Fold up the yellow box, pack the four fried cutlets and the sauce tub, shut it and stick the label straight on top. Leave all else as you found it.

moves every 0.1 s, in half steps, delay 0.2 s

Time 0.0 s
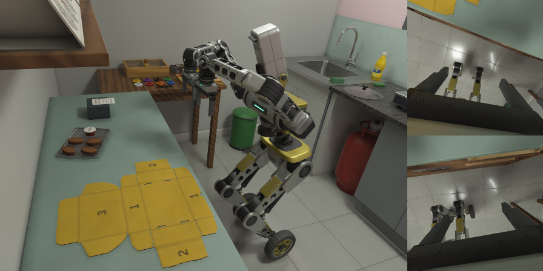C530 R489653624500600500453500588110e526602685 L510638547500600500453500588110e567595506

hold
R500496500 L500496500
R500486500e500486500 L500486500e500486500
R500470500e500470500 L500472500e500470500
R500458500e500460500 L500458500e500460500
R500450500e501456499 L500450500e500456503
R500450500e501454499 L500450500e500456503
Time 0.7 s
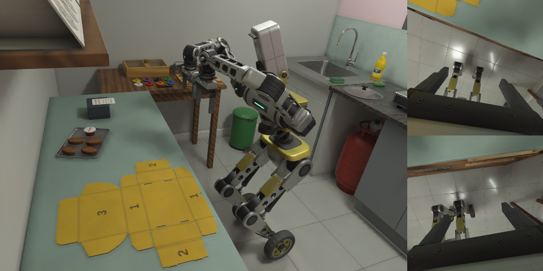C530 R489648624500600500453500588110e526599685 L510633547500600500453500588110e567592506

R500456500e500456500 L500456500e500458500
R500458500e500458500 L500458500e500458500
R500460500e500458500 L500458500e500458500
R500460500e500458500 L500458500e500458500
R500460500e500458500 L500460500e500458500
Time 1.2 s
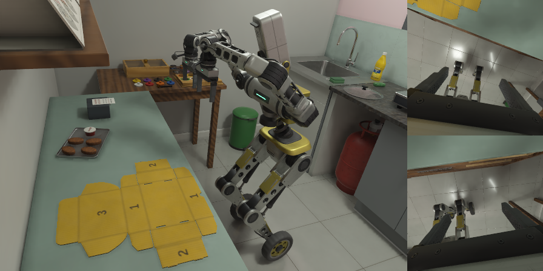C530 R489635624500600500453500588110e527587685 L510620547500600500453500588110e567580506

R500460500e500460500 L500460500e500460500
R500462500e500462500 L500460500e500460500
R500462500e500462500 L500462500e500460500
R500468500e499462501 L500468500e500462497
R500480500e497470503 L500480500e499470496
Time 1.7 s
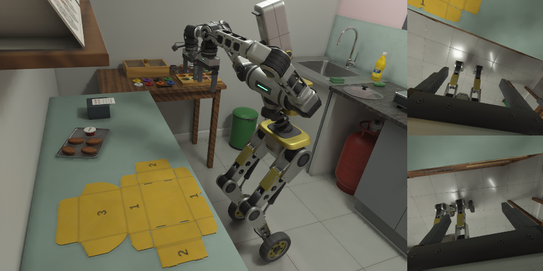C530 R489624624500600500453500588110e527576685 L510609547500600500453500588110e567569506

hold
hold
hold
hold
hold
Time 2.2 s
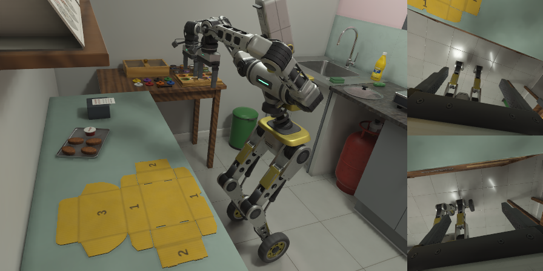C530 R489621624500600500453500588110e526570685 L510606547500600500453500588110e567563506

R500498500 B500500502
B500500508
B500500519
B500500530
R500500497 B500500541
L501500499 B500500551
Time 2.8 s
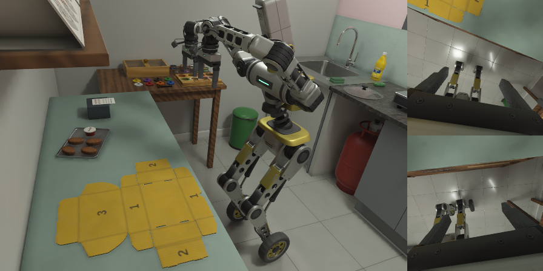C530 R488621621500600500450500587110e524570683 L511606545500600500450500587110e570563505

B500500559
L500498497 B500500566
R499498499 B500500571
L501500499 B500500576
B500500578
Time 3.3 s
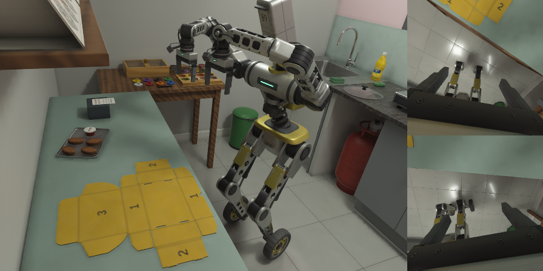C530 R484621598500600500434500575110e507570666 L522606528500600500434500575110e587563500

B500500579
B500500577
B500500575
B500500570
B500500564
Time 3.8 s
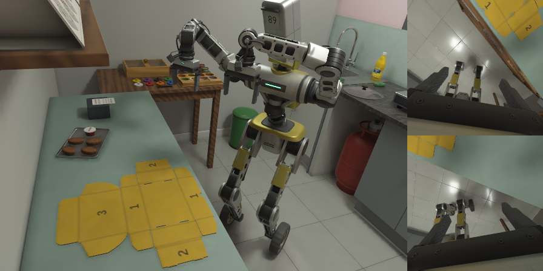C530 R487621564500600500415500553110e490570635 L544606508500600500415500553110e614563500

B500500557
L499500501 B500500549
B500500539
R500500503 B500500528
B500500517
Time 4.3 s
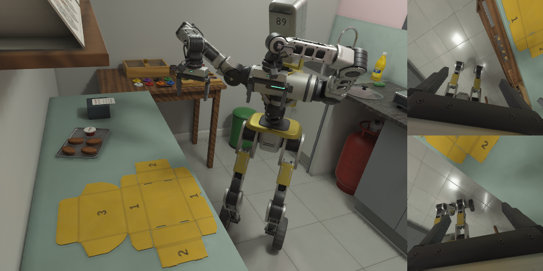C530 R497621538500600500405500532110e483570609 L565606497500600500405500532110e635563506

L497500500
R499500501 B506500501
L499500501 B517500500
B529500500
B539500500
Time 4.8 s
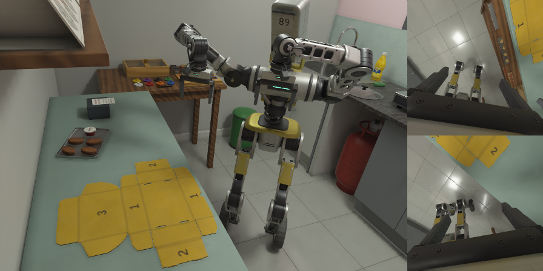C530 R500621532500600500404500526110e481570601 L570606495500600500404500527110e639563507

B547500500
B554500500
B560500499
B565500499
B567500500
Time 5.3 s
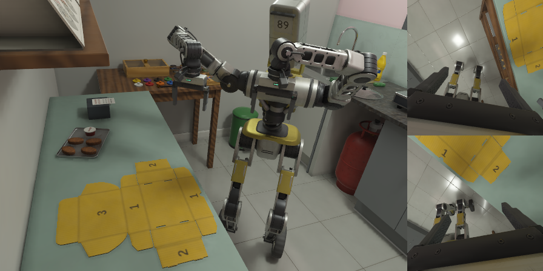C530 R494621511500600500404500526110e476570581 L564606474500600500404500527110e634563487

B566500500
B564500500
B561500500
B556500500
B549500499
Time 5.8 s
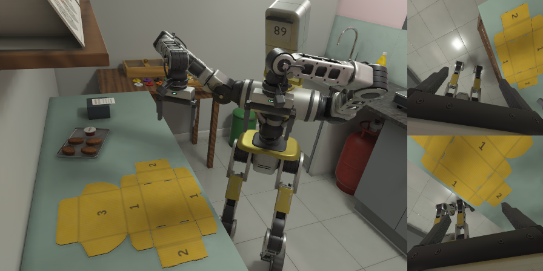C530 R485621477500600500404500527110e466570546 L554606439500600500404500527110e624563452

B540500499
B531500500
B520500500
B509500500
B501500496
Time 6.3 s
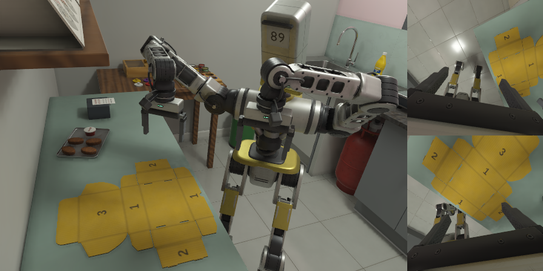C530 R478621453500600500404500527110e460570522 L547606415500600500404500527110e617563428

B499500487
B500500476
R497502500 B501500466
B500500456
R500500503 L499498501 B500500447
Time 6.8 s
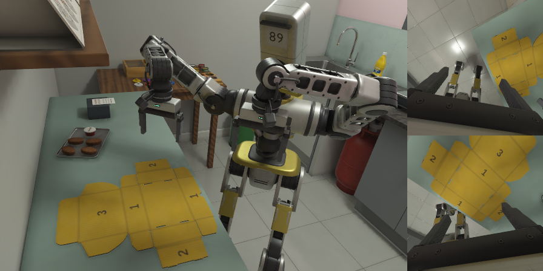C530 R475621455500600500405500530110e460570525 L543606414500600500405500530110e614563424

B500500439
L499500501 B501500432
B500500427
B500500424
B500500422
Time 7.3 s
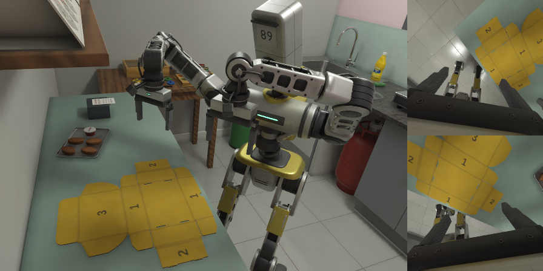C530 R466621477500600500413500549110e465570549 L524606423500600500413500549110e595563419

L500500500 B500500421
R500500500 B500500421
B500500424
B500500428
B500500434
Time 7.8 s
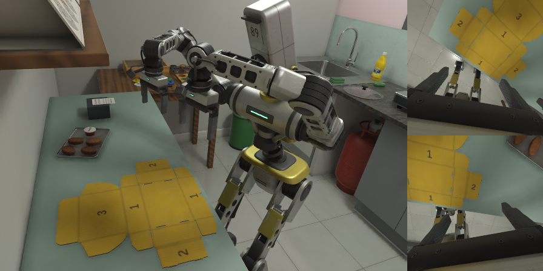C530 R462621511500600500431500573110e482571580 L502606443500600500431500573110e568563418

B500500440
B500500448
B500500457
B500500466
R499500499 L500500497 B500500477
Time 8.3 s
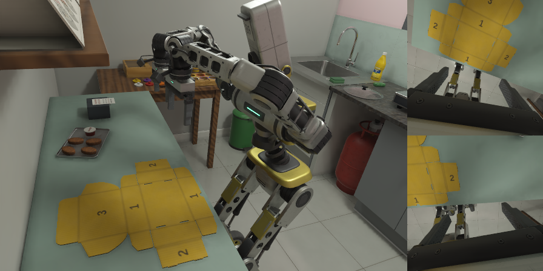C530 R466621539500600500451500587110e502571601 L488606463500600500451500587110e546563423

B500500488
R500500497 L500500497
R500500497
hold
hold
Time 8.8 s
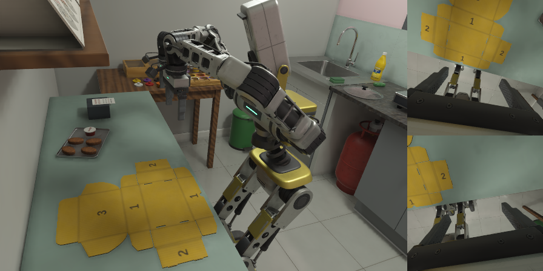C530 R468621547500600500457500590110e509570606 L485606470500600500457500591110e540563425

hold
L502536472504502502460
L505572442510504505460
L506588428512504505460
L506586431512504505460e529544421
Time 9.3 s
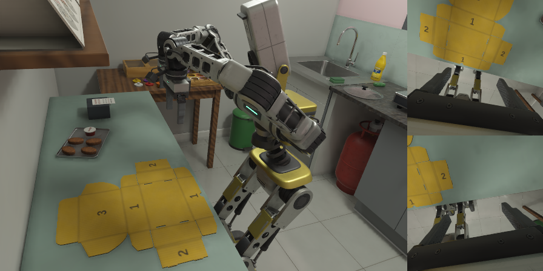C530 R468621547500600500457500590110e509570606 L485611466499600502458498591084e541564422

L507584435512504505460
L505584434512502505469
L506586431512502505500
L507584432512504505500
L505584434511504504500e538552453
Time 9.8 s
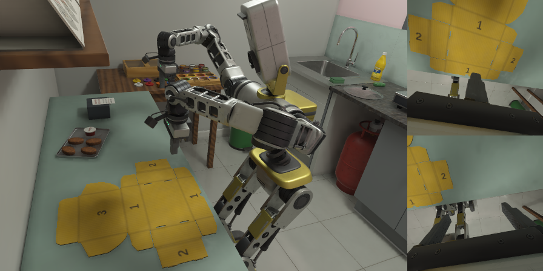C530 R468621547500600500457500590110e509570606 L487634447494599514462485591000e549578401

L504578438510504505500e533546462
L504548462505502503500
L504516486
L500502500
hold
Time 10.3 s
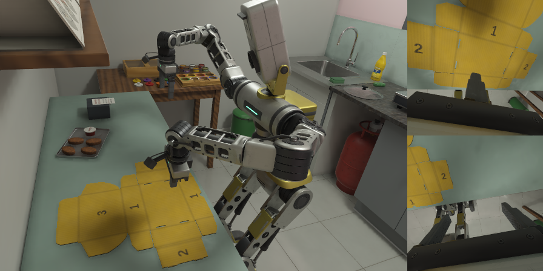C530 R468621547500600500457500590110e509570606 L489652433491597523465476590000e558591389

hold
hold
R498502504497502500500 L500498500
R498504510494502500500
R498506513494502500500e509516516
R498508515492504499500e512518519
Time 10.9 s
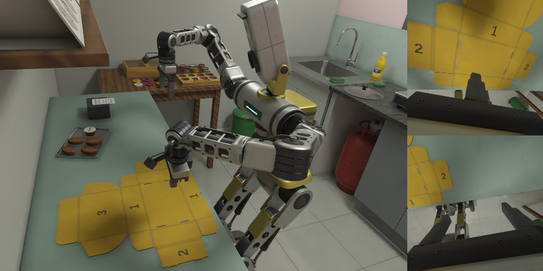C530 R468621547500600499458501591110e509571607 L489652433491597522465476591000e558591389

R496510517489504499500e511528525
R495516518486504499500e511538528
R495522515485504498500e510544529
R496524511482504497500e510550529
R498528507480500496500e505558527
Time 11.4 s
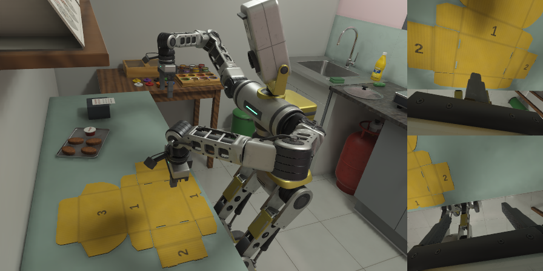C530 R467624551501599490461510591110e511578613 L489652433491597522465476590000e558591389

R499534499478498496500e500566524
R499536487478496496500e493574519
R500538473478490496500e487572512
R501540462476486497500e479576503
R505536448476484497500e471578494
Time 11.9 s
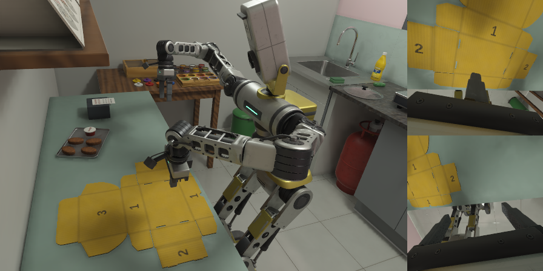C530 R466632552505595470461529587110e512595620 L489652433491597522465476590000e558591389

R507532432476478497500e460576482 Le500502500
R510530421477472499500e452568473
R515522409480468502500e444560461
R524516401483466502500e438556448
R530508396486462505500e435538442
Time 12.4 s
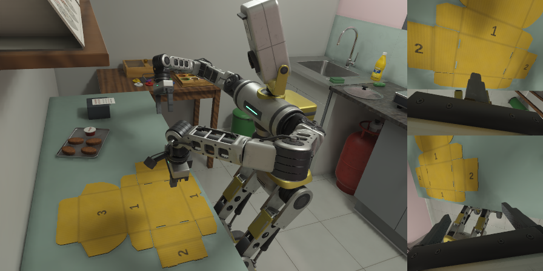C530 R468641536515586452447548570110e503615616 L489652433491597522465476591000e558592389

R536504396490458509500e433522434
R543500398494456514500e432512424
R550498402495456515500e437498420
R554498410497456518500e442480420
R554500420503456521500e447466419
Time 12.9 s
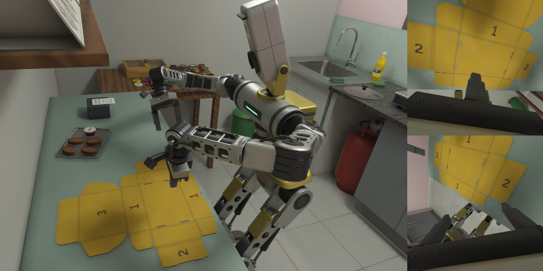C530 R477644509529582451423550540110e485624599 L489652433491597522465476591000e558592389

R554502431506456524500e454458415
R552504444508458525500e463452416
R547508456510462526500e472444423 Le499498501
R539512466513466526500e482438428
R533514474514468528500e489436430
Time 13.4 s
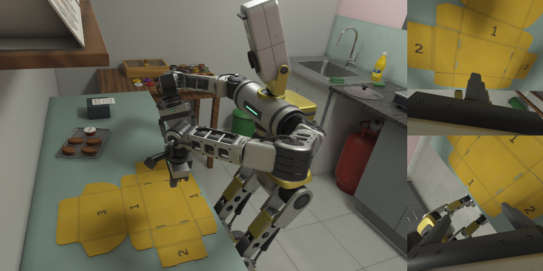C530 R492644488529590466405532505110e472615576 L489652433491597522465476591000e558592389

R524516482514472528500e495442437
R516514488514474528500e500444446
R510514494514478525500e506444449
R504514496514482522500e508448458
R500512500512486519500e511456467
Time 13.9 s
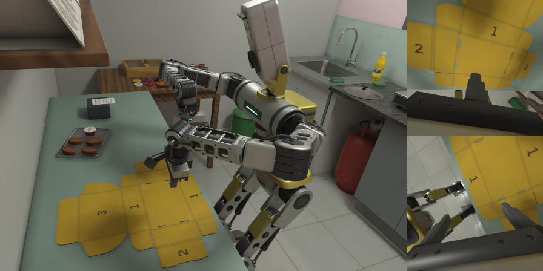C530 R500648482511598484403508479110e469599558 L489652433491597522465476591000e558591389

R499508501509488516500e510466472
R499506501508490515500e508472479
R499506501506494510500
R497504500505496506500e505486490
hold
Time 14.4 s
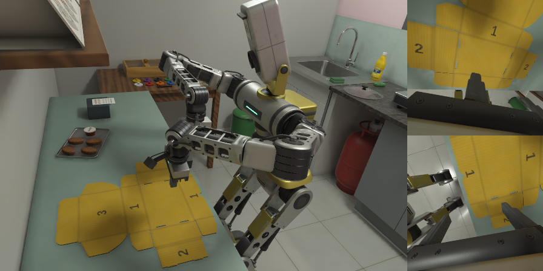C530 R500651482495600495406493466110e472588549 L489652433491597522465476591000e558591389

hold
R503504497499500501460 L497508503
R513530478497500503500 L482546519504500502500
R525560459498500504500 L467586538510500502500
R531574448498500507500 L458608546511500504500e452548518
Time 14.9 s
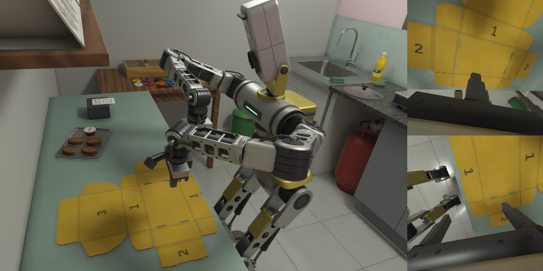C530 R500652481491600497407491464110e473586547 L488653433491597522465476591000e558592389

R530568449497500505500 L460606546511500506500
R519542470497500503500 L469590538508500506500
R508516491499500501500 L477574526505500503500
L488554513
R503500503 L500538506
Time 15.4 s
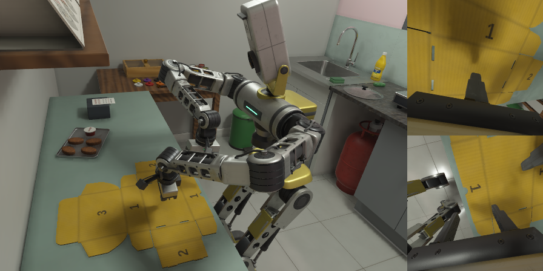C530 R507667471487599495408486464070e474593530 L479678444488594531466467588000e546605394

R515506505 L519520507
R531514510 L539514514e516492488
R537518515e507500483 L554514519e518490487
R536514514 L557516519e519494486
R522508507 L540522512e507504493
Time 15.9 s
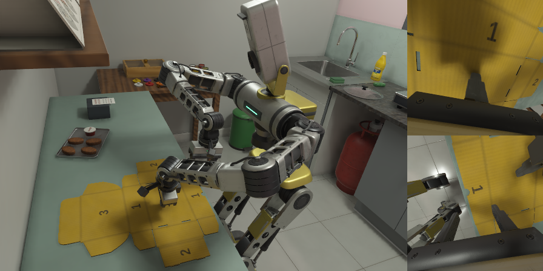C530 R511669472487599495408486464070e475594529 L480685447486594532466465588000e545608394

L522530507e501510499
hold
L514528504
hold
hold
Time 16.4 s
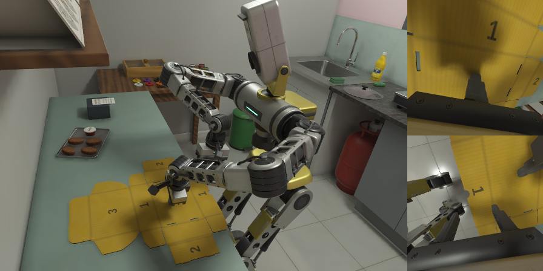C530 R516671474487599494408486464070e476594526 L486685449485594532467465588000e548607392

hold
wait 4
R485540498496498511500 L511528501
R475576496493496519500 L509528498
R476574494493498517500
R481554493495500512500
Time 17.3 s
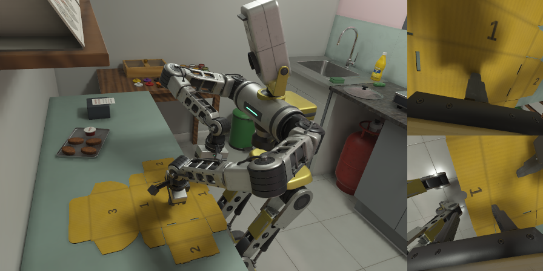C530 R514677474482598493409480464070e476595525 L486685449485594532466465587000e548607392

R479530492
R479508492
R482492495499500501500
R488482495497500505500
R488472495496500514500
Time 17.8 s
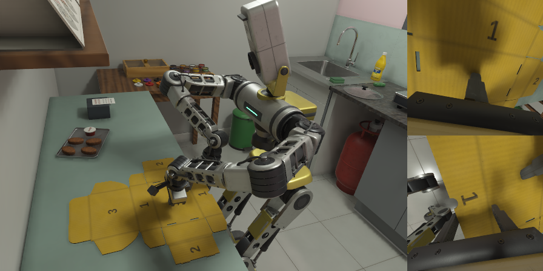C530 R509686472475596489411473464071e476601522 L486685449485594532466465587000e548607392

R485464495493500522500
R482458492489500526500e517458483 L509528498
R479452492487500530500e521456479
R474448489487502533500
R467448487485502537500
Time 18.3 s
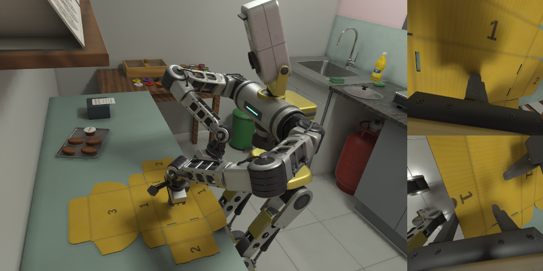C530 R508678471461590483416457466072e478595520 L486685449485594532466465587000e548607392

R453450480483500547500
R438458475481500551500
R431478473485502535500
R431504473
R439522476498500504500
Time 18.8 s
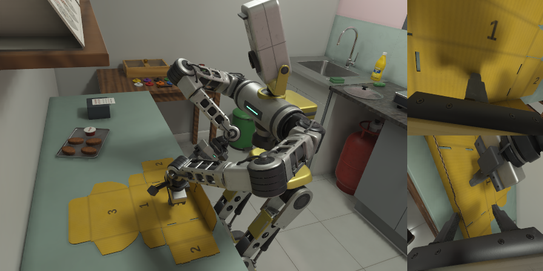C530 R498666467431567471438426475071e485587513 L486685449485594532466465587000e548607392

R453528483e494510502
R471520491
R490504498 L509526498
R518484508 L509520498
R540462518501502501500 L506514498
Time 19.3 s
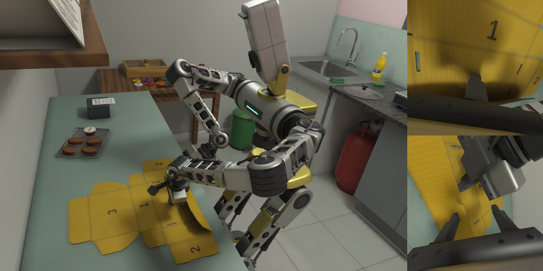C530 R488670463430565470440424476070e483588515 L486685449485594532466465587000e548607392

R522444510506500489500 L493512493
R488438495511500477500 L478512487
R479460492507500481500 L463514482
R490486495 L460514482
L461514481500500500500
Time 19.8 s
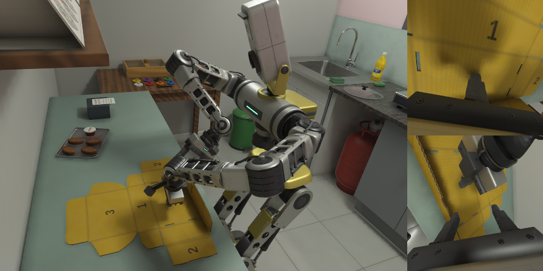C530 R491658464437573474432432473070e483581521 L483685448487594532466466588000e547607393

L463516482
L475522487
L491528492
L496528496
hold
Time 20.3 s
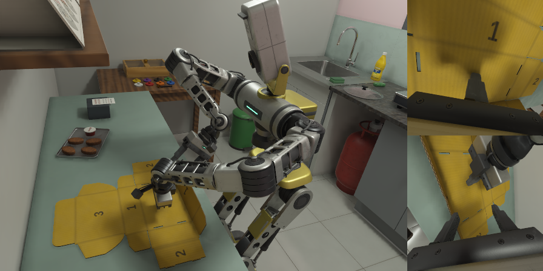C530 R491657464438574474432433472070e482580524 L476685445488594533466465587000e543610396

hold
hold
hold
R493504498
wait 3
R499508520491528484460
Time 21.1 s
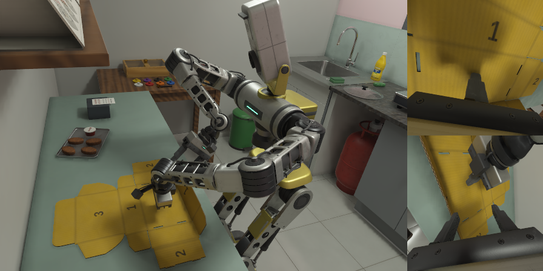C530 R490657464438574474432432472070e482580524 L476685445488594533466465587000e543610396

R502512544479554468460e477516537
R502514554477564462460e471518552
R503512551477564462462e473522556
R504512550477564462500e472524565
R504512550477564462500
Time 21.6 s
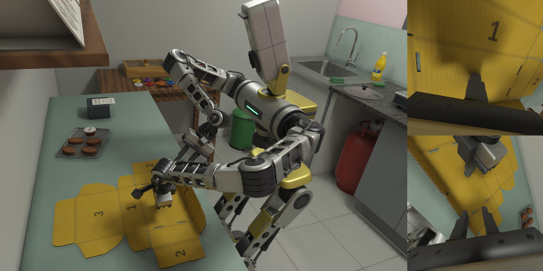C530 R491659472446582484416445504030e478583530 L475685445488594533466465587000e543611396

R504514550477564462500
R504512547477564465500
R504510547477564465500
R504510544477564462500
R504516544478560463500e504530595
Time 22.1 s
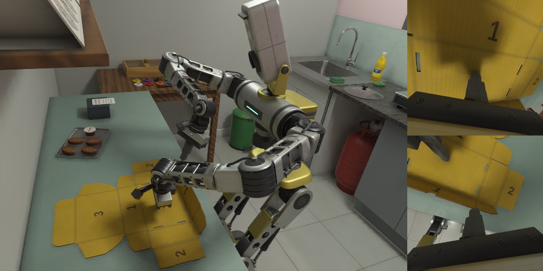C530 R493662486470595490424483563000e471591550 L475685445488594533466465587000e543611396

R503528543481552469500
R498566537487532485500
R490596528494512500500
R471574504497502505500
R450532483498500507500
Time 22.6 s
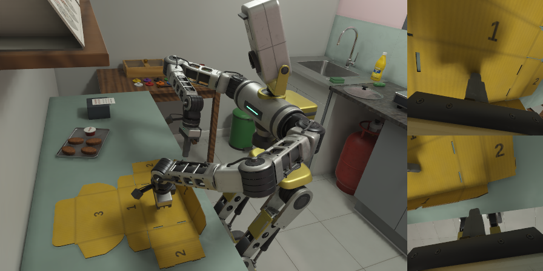C530 R494669498490598481463514592000e471601573 L475685445488594533466465587000e543611396

R439508476500500506500e498496489
R439500474e496488490
R444496470502500496500 L499528496
R451496460502498490500
R465500451505498485500
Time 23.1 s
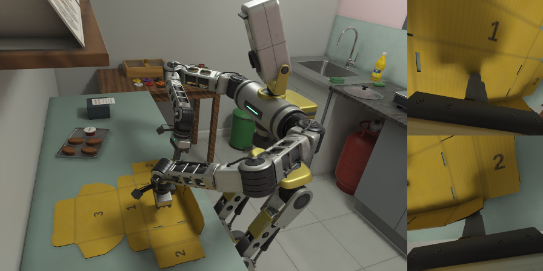C530 R482679495486597480463514592000e471606572 L475685445487594533466465587000e543610396

R475504445507498483500
R491508441508498482500
R504514441507498483500
R520520445504498489500
R530522452
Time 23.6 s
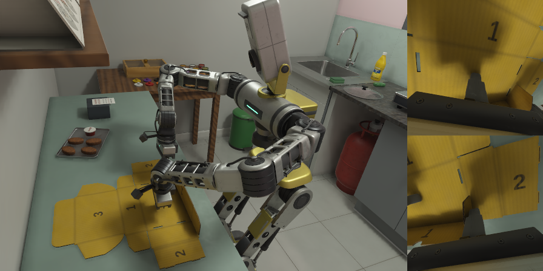C530 R475679482499599485464513592000e468607560 L475685444487594533466465587000e543610396

R536522468500500497500
R535520482e500504476
R520512493
R500504497
R471502512
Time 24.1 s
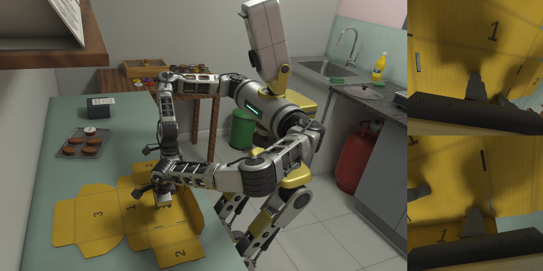C530 R483684472505599487464514592000e468610547 L475685444487594533466465587000e543610396

R447502528
R449502545
R461500556
R463494554
R452490542503500500500
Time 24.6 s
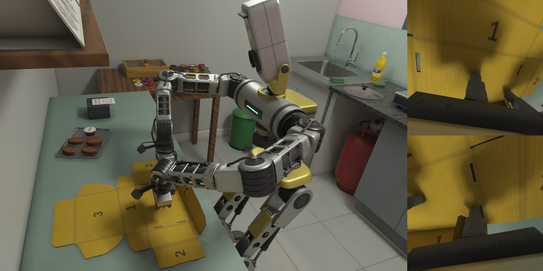C530 R476684477505599487464514592000e468610554 L475685444487594533466465587000e543610396

R431486521505500503500
R415484503507500502500e499486487
R442490495
R479498497
R496502498
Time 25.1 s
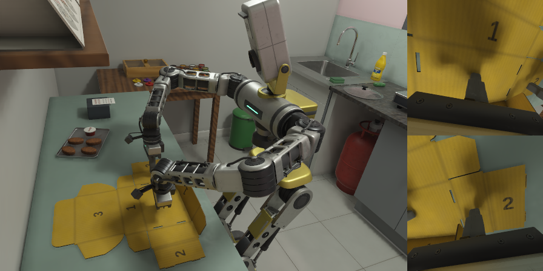C530 R461681486504599489463511592000e468608561 L475685444487594533466465587000e543610396

hold
R493504495500500500540
R467504484501500501540 L501528499
R437500471503500500540 L504528499
R421500463503500500534 L506528500
